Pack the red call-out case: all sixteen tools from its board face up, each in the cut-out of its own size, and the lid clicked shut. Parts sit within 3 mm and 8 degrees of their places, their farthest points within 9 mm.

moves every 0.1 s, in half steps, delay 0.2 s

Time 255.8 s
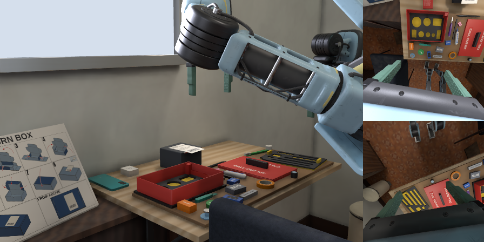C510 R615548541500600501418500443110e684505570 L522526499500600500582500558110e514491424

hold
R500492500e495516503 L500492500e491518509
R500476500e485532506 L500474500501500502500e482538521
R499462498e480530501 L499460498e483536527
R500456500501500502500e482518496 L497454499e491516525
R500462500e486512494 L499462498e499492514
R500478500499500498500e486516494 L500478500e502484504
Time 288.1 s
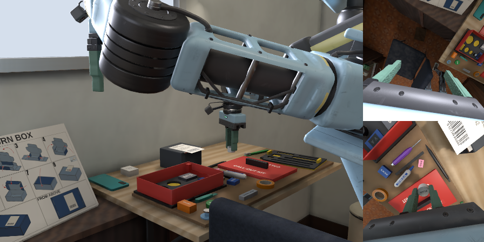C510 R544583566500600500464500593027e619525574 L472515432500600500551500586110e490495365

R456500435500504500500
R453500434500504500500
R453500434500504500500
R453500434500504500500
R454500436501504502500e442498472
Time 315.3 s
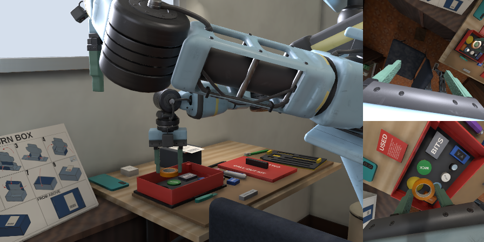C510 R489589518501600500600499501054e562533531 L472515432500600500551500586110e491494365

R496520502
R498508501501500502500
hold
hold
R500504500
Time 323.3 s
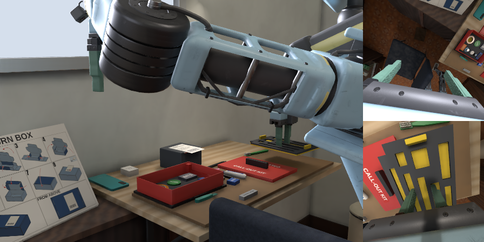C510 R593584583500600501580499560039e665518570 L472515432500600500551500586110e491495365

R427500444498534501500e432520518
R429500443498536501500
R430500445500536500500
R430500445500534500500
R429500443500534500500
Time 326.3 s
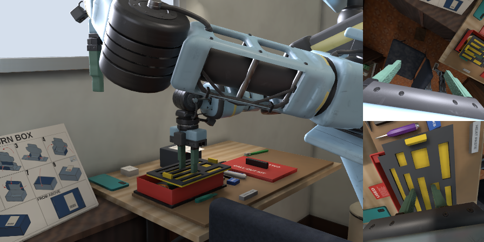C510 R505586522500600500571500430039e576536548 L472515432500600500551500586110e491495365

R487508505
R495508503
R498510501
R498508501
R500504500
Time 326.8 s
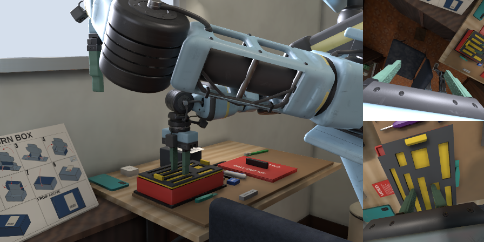C510 R500589524499600501571501429039e574536546 L472515432500600500551500586110e491495365

hold
hold
R500500500
hold
R500506500
R500512500
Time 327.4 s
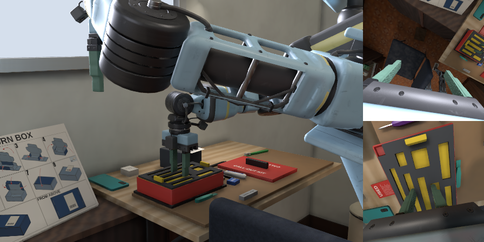C510 R500590524499600501571501429039e574536546 L472515433500600500551500586110e491495365

R500518500
R500518500
R500516500
R500510500
hold
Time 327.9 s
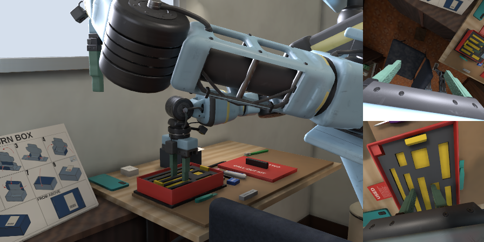C510 R500594524500600501571501429039e574538545 L472515433500600500551500586110e491495365

R500500500
R500500500
hold
R500500500500500500510
R500500500500500500505
R500498500
R502484499500498500500
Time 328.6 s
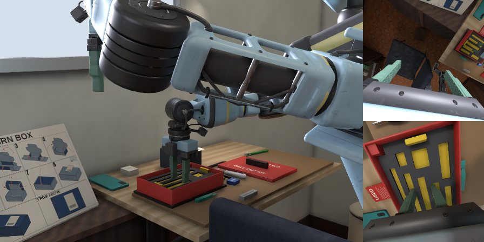C510 R500595524500600500571501429048e574539545 L472515432500600500551500586110e491495365

R504468498500496500500
R516458496500484500500
R531456490500472500500e517476527
R539472488500466500500
R544490488499462498509
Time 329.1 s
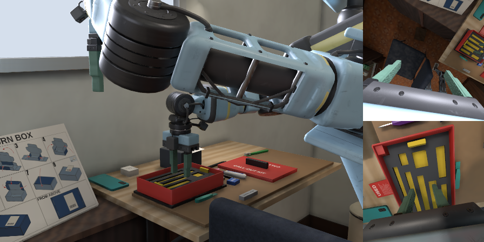C510 R503588523499600500576501436044e576535549 L472515432500600500551500586110e491494365

R544502488499462498500
R541500487500462500513
R543502486500462500500
R543500486499462498506
R543500486499462498500
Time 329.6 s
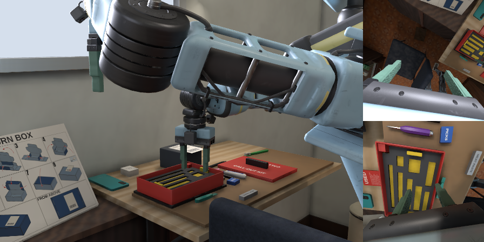C510 R514585519499600500594501466059e583535555 L472515433500600500551500586110e491494365

R542500489500462500505
R542500489500462500500
R543500486500462500506
R543500486500462500500
R543500486499462498505
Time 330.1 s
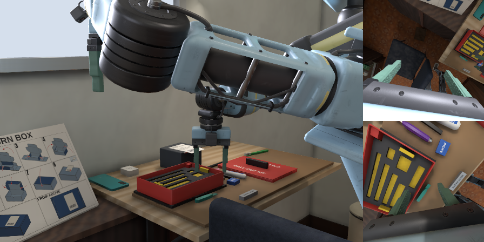C510 R526585516499600500600501502076e589535560 L472515432500600500551500586110e491494365

R542500489499462498500
R541500487500462500500
R543500486500462500500
R543502486500462500500
R544506488500464500500
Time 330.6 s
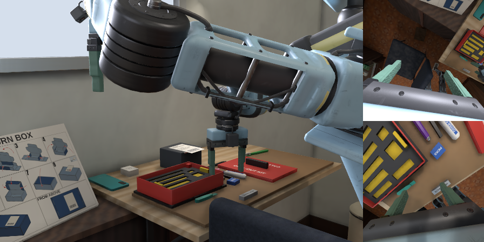C510 R538585512499600500593500538081e595535563 L472515433500600500551500586110e491494365

R541514487499464498500
R539536488501464497500e518510508
R536556490502468499500e518518504
R524552494500480500500e514520501
R510534497500492500500
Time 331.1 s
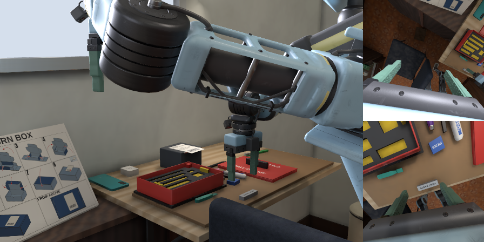C510 R549591509500600501574499567081e600537565 L472515432500600500551500586110e491495365

R502516499500498500500
hold
hold
hold
R500508500
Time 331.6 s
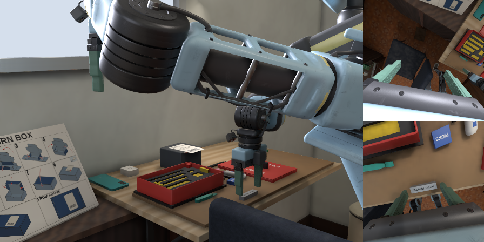C510 R551597508500600501570499572081e601539565 L472515432500600500551500586110e490495365

R500516500
R500516500
R500512500
R500508500
hold
hold
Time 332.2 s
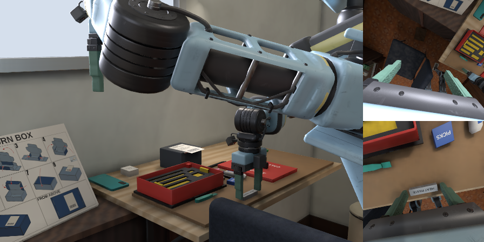C510 R551601508500600501570499571081e602541565 L472515432500600500551500586110e490495365

R500500500500500500486
hold
hold
hold
R500500500500500500497
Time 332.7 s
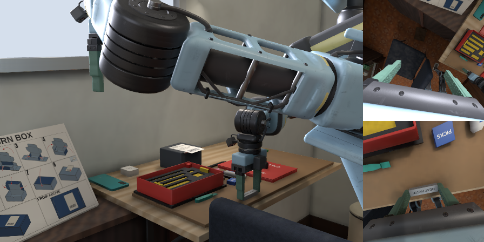C510 R551601508500600501570499571068e602541565 L472515432500600500551500586110e490495365

hold
R500498500
R498488501
R492472502
R474448511
R455430522
R433434531
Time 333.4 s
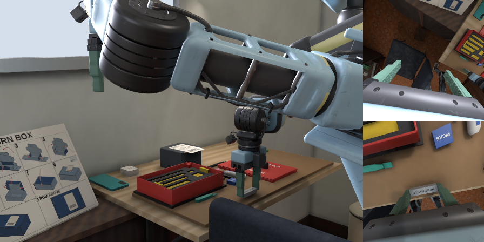C510 R550597509500600501570499571067e600538565 L472515433500600500551500586110e490495365

R420452536
R416474538e463474486
R417494540
R429514536501502502500
R443528526
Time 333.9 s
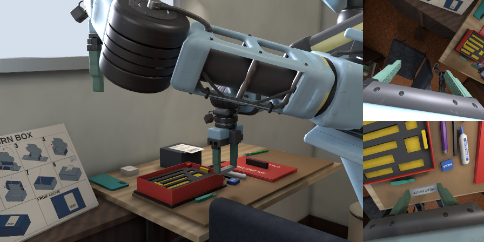C510 R530584518501600500570499571067e590531562 L472515432500600500551500586110e491495365

R469532514
R489526506
R498516501
hold
hold
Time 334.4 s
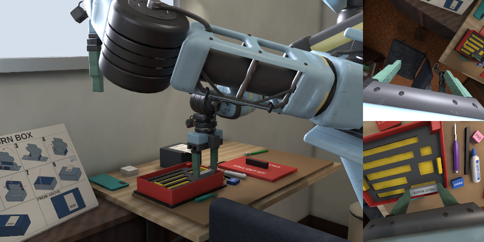C510 R520590523500600501571499571067e587533559 L472515432500600500551500586110e491495365

hold
R501504502
R500508500
R500512500
R500512500
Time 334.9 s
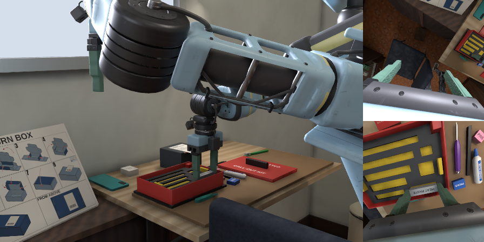C510 R520591523500600501571500571067e587534559 L472515432500600500551500586110e490495365

R502508499
hold
R500502500
hold
R500500500
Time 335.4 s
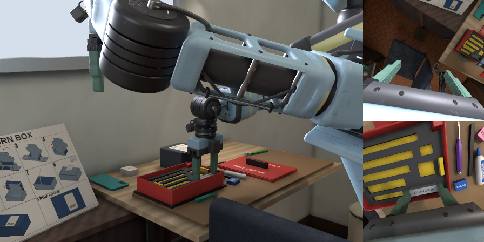C510 R520593523500600501571500571067e587535559 L472515432500600500551500586110e491495365

hold
R500500500
R500502500500500500508
hold
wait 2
R500498500
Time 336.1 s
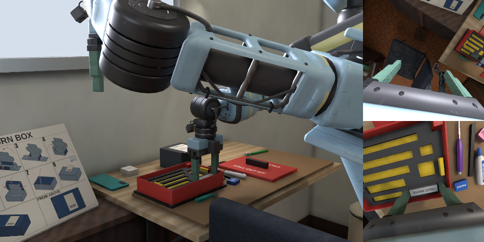C510 R520593523500600501571500571075e587535559 L472515432500600500551500586110e491495365

R501486502
R504470507500496500500
R517464527500488500500
R529466550500480500500
R541478573500474500500
R550492585500468500488
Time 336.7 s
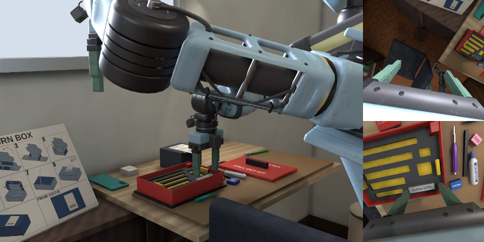C510 R523587527500600501566499575075e592531563 L471515432500600500551500586110e491495365

R554500589500464500500
R554500589500464500486
R552500588500466500500
R552500588500466500492e569482522
R553500590500464500500
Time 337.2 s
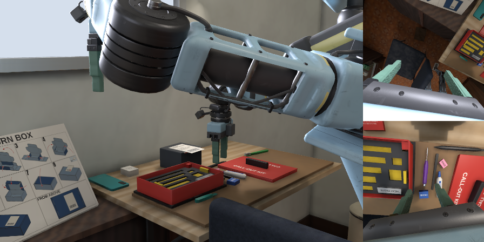C510 R537585550499600501540500592055e612528572 L472515432500600500551500586110e491495365

R554500592500464500492
R553500590500466500500
R552500588502466499492
R553500590502464499500
R553500590500464500494
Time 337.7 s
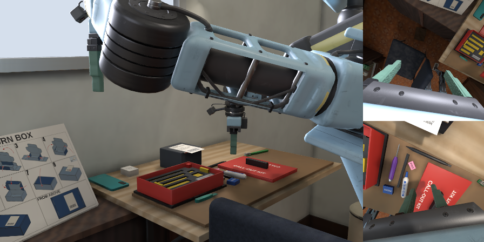C510 R551585574499600500508500600032e629525576 L472515433500600500551500586110e491495365

R554500589500464500500
R554500589500464500500
R553500590502466499500
R553502590502466499500e521486500
R553506590500464500500e512492501
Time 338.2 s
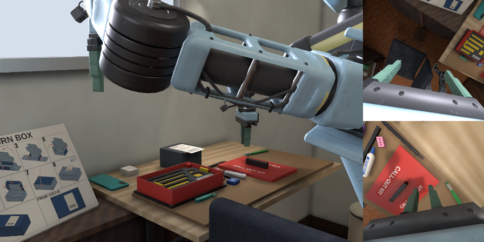C510 R566585598499600500475500597025e639523576 L472515432500600500551500586110e491495365

R552514588500464500500e504502500
R545538576500470500500
R537556562502476499500
R522550536502484499500
R507532512
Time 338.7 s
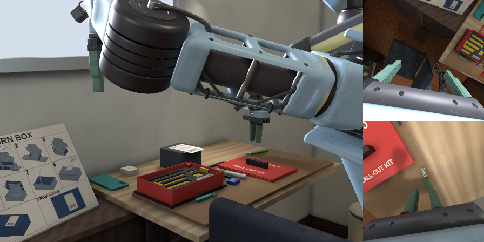C510 R579591621499600499448500585025e639524576 L472515432500600500551500586110e490495365

R501514502
R500504500
hold
hold
R500510500
R502518499
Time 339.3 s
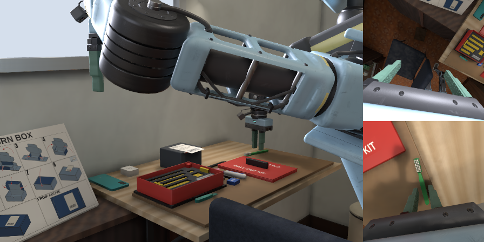C510 R581597624500600500444500583025e638526576 L472515432500600500551500586110e490495365

R502520499
R500516500
R498510501
hold
hold
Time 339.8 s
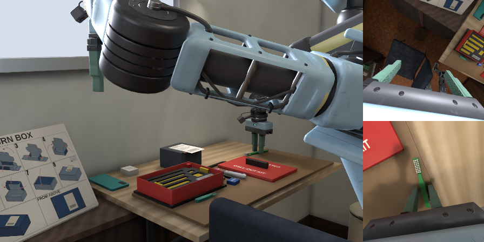C510 R581601624500600500444500583025e637527575 L472515433500600500551500586110e490495365

R500500500500502500485
hold
hold
R499500498500500500497
R499498498
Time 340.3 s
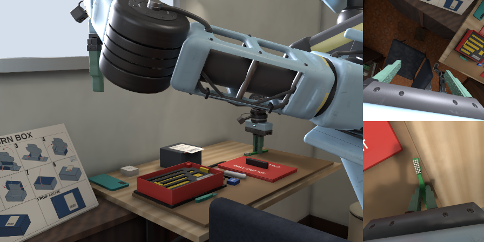C510 R581601624500600500444500583012e637527575 L472515432500600500551500586110e490495365

R499486498
R495468496
R480444479500498500500
R461428457500496500500
R447436440500496500500
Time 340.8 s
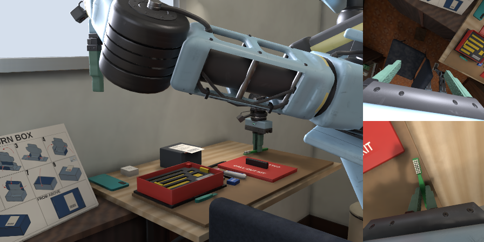C510 R580597623500600500444500583012e639525576 L472515433500600500551500586110e490495365

R441454432500496500500
R436478427500496500500
R435494428500496500500
R436500427500496500500e462500500
R436500427498496501500e461498498
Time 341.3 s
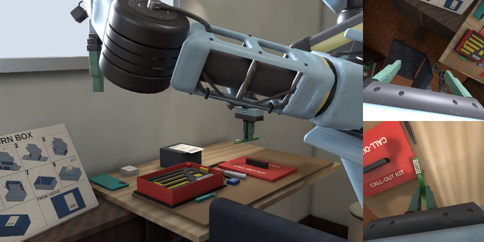C510 R565584606500600501441499581012e634523576 L472515432500600500551500586110e490495365

R436500427498496501500
R437500429500496500500
R435500430500496500500
R435500428500496500500
R436500427500496500500
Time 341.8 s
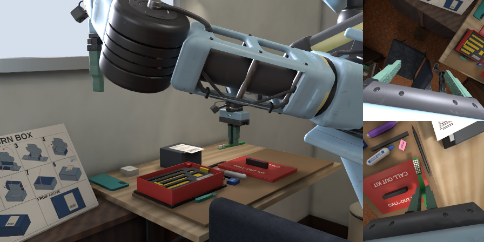C510 R547584586499600501438499578012e622524575 L472515433500600500551500586110e490495365

R437500429498496501500
R437500429498496501500
R437500429500496500500
R437500429500496500500
R436500427500496500500e431498469
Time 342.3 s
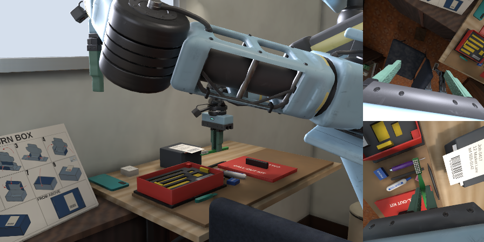C510 R530584567499600500435499576012e605526570 L472515433500600500551500586110e490495365

R436500427500496500500
R437500429501496502500
R438502431501496502500
R437500429500496500500
R436498427500496500500
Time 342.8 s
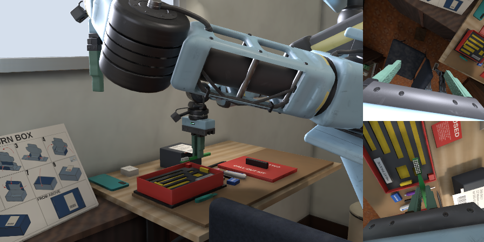C510 R513584547499600501432499574012e586526560 L472515432500600500551500586110e491495365

R437502429500496500500
R445514439501496502500
R455526449501496502500
R473530471
R490526490
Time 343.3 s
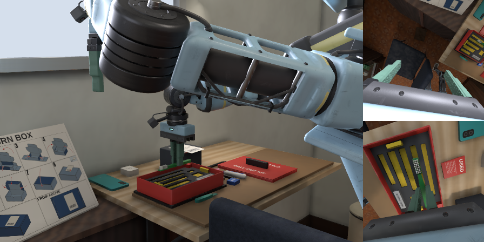C510 R496586529499600501430499571012e570528544 L472515432500600500551500586110e491495365

R499516498
hold
hold
hold
R500504500
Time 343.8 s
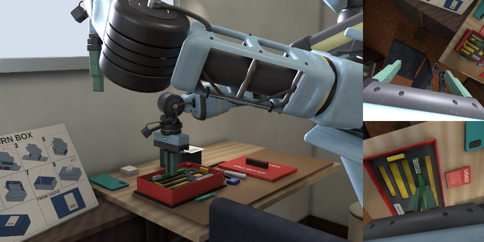C510 R494591527499600501429499571012e569530542 L472515432500600500551500586110e491495365

R500508500
R500510500497498499500
R500510500
R499508498500500500500
hold
R500500500
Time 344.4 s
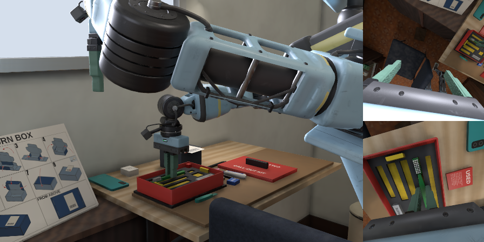C510 R494593527499600500429500570012e569531542 L472515432500600500551500586110e491495365

hold
hold
hold
R501500502500500500506
hold
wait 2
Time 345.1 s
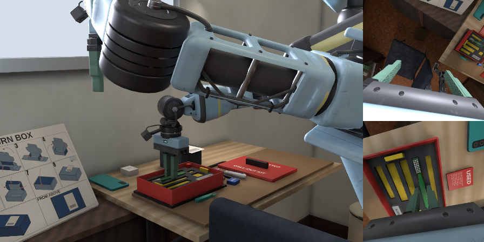C510 R494593527499600500429499570018e569531542 L472515432500600500551500586110e491495365

R500496500
R502482499
R508468494
R526464472500502500500
R547468452500504500500
R565480436500506500500
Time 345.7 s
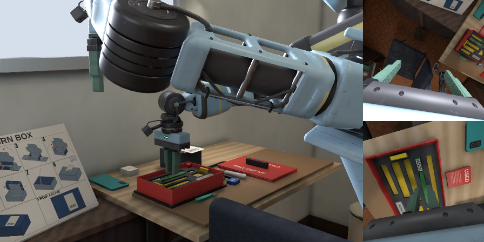C510 R496588524499600500429499571018e570528545 L472515433500600500551500586110e491495365

R575494428500506500503
R577502427499504498500
R569506434499504498500
R546514455
R523522479499502498500
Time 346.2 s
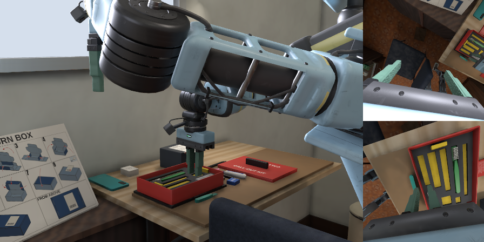C510 R515585506499600501432499574021e577530551 L472515432500600500551500586110e491495365

R508518494
hold
hold
hold
R501508497
R501518497
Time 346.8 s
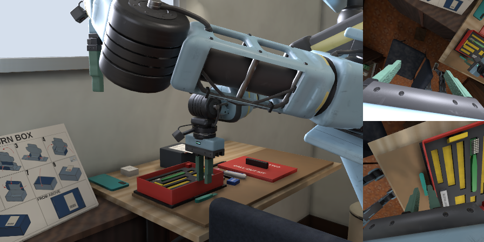C510 R518589503499600500433499574021e578532551 L472515432500600500551500586110e491495365

R502534499
R500544500
R502544499
R500538500
R500526500
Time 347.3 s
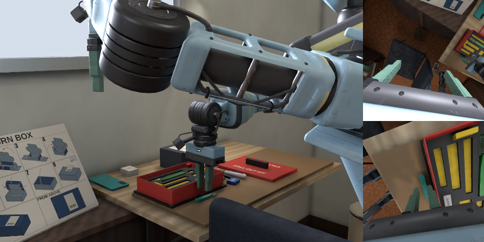C510 R518596503500600500433499574021e578537550 L472515432500600500551500586110e491495365

R500512500
R500504500
hold
R500500500502500499490
hold
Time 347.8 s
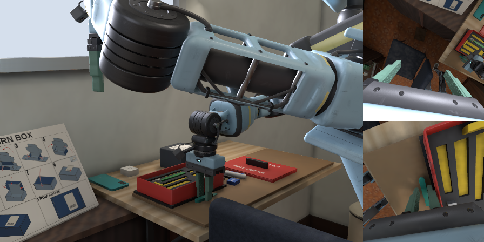C510 R518601503499600500433499574021e578538550 L472515432500600500551500586110e491495365

hold
R500500500500500500497
R500498500500500500497
R500486500
R498468501
R496444500
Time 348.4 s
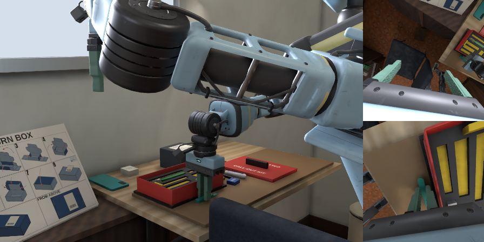C510 R518601503500600501433499574013e578538550 L472515433500600500551500586110e491495365

R487426500
R460434501500496500500
R433458502500494500500
R427494503500492500500
R434520504500494500500
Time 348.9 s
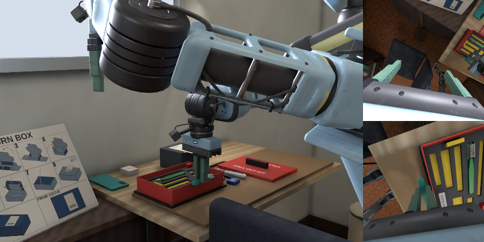C510 R512586503499600501432499573013e572530547 L472515433500600500551500586110e491495365

R461530503500496500500
R485526501
R498516501
hold
R500502500
